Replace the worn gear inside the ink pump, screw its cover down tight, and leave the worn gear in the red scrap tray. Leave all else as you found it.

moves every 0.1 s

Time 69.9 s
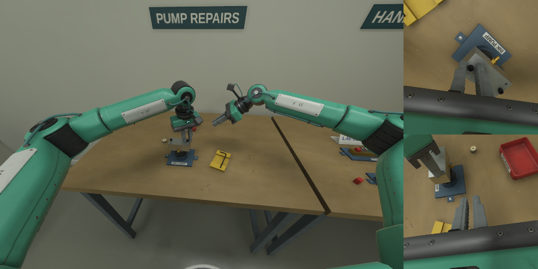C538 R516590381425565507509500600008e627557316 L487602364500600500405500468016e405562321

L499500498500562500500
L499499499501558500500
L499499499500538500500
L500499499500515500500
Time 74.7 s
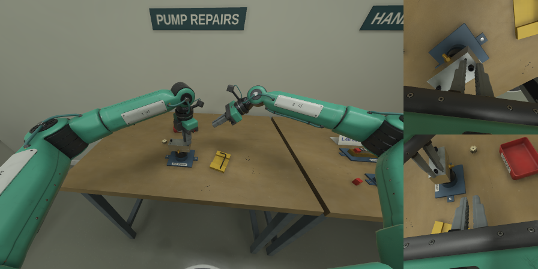C538 R516592381425565507509500600008e628557316 L487603364500600500552500415015e405563321

L500499499501562500500
L499499499501563499500
L499499499500562500500
L499499499500562500500
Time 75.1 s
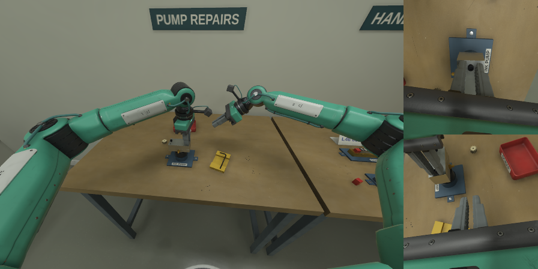C538 R516592381425565507509500600008e628557316 L487603364500600500466500406015e405563321

L500499499501562500500
L499499498501562499500
L499499498500562500500
L499499499500559500500
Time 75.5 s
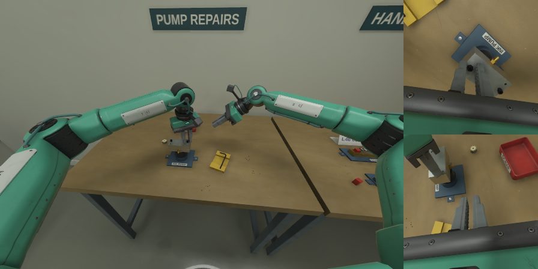C538 R516592381425565507509500600008e628557316 L487603364500600500405500467015e405563321

L500499499500538500500
hold
L499499499500502500500
hold
hold
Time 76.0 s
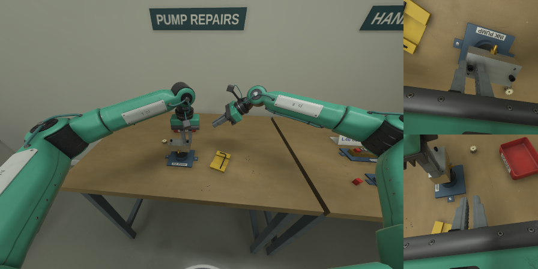C538 R516592381425565507509500600008e628557316 L487603364500600499400500501015e405563321

L500499499500475500485
L500499499500450500500
L499499499500439500500
L499499499500438500500
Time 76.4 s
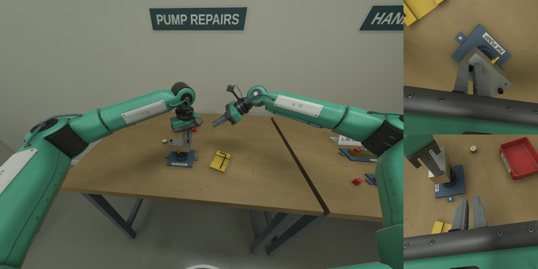C538 R516592381425565507509500600008e628557316 L487603364500600500415500447009e405563321

L499499499500438500500
L499499499500438500500
L499499499499438500500
L499498499499437500500
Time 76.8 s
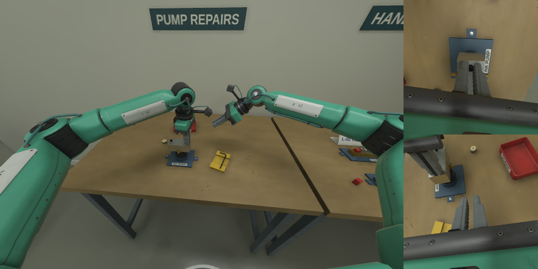C538 R516592381425565507509500600008e627557316 L487603364500600500488500401009e405563321

L499498499499437500500
L499498499500438500500
L499498499500438500500
L499498499500438500500
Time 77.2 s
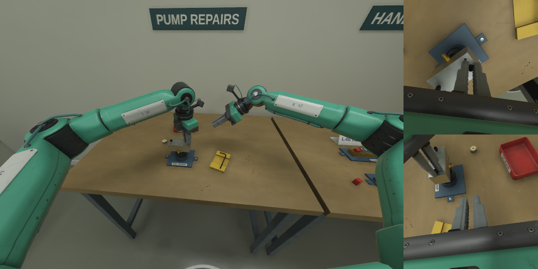C538 R516592381425565507509501600008e627557316 L487603364500600500570500429009e405563321

L499498499500438500500
L499497499499438500500
L499497499499437500500
L499497499499437500500
